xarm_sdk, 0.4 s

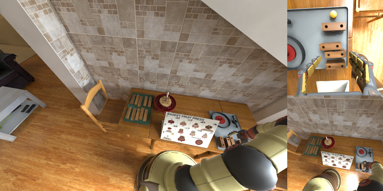R 331 -546 821, 0 1 -100, -99 11 0, 102. Base. Camera 50 191 1750, 61 6 -79, 9 -100 0
arm.set_servo_cartesian([331.1, -545.5, 821.4, -180.0, 0.5, -96.1])
arm.set_gripper_position(659)
base.move(0.0, 0.0, 0.0)

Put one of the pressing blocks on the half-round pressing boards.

arm.set_servo_cartesian([330.7, -545.7, 805.5, -180.5, 0.5, -95.6])
